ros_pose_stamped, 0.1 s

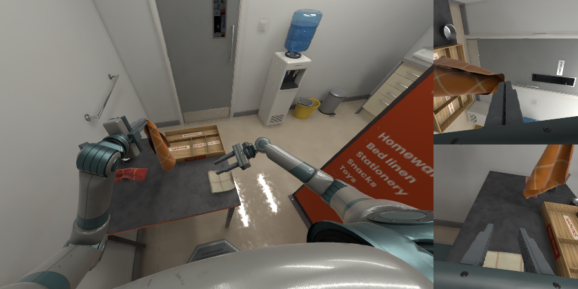R 513 -101 970, 0 87 -50, 100 -1 0, 50. L 626 185 1241, 92 -17 -34, 36 11 93, 2. Base. Head -12 50. Camera 130 -17 1634, 62 -13 -77, -21 -98 0
right_pose: {position: {x: 0.5129, y: -0.1011, z: 0.9697}, orientation: {x: -0.614, y: -0.609, z: -0.355, w: 0.355}}
right_gripper: {position: 0.0498}
left_pose: {position: {x: 0.6265, y: 0.1846, z: 1.2410}, orientation: {x: 0.581, y: 0.578, z: 0.328, w: 0.470}}
left_gripper: {position: 0.0017}
base: {forward: 0.0000, left: 0.0000, turn_left: 0.000}
head: {pan: -0.209, tilt: 0.877}

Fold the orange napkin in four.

right_pose: {position: {x: 0.5130, y: -0.1009, z: 0.9697}, orientation: {x: -0.614, y: -0.609, z: -0.355, w: 0.355}}
left_pose: {position: {x: 0.6269, y: 0.1843, z: 1.2411}, orientation: {x: 0.581, y: 0.578, z: 0.328, w: 0.470}}
left_gripper: {position: 0.0000}
base: {forward: 0.0000, left: 0.0001, turn_left: 0.000}
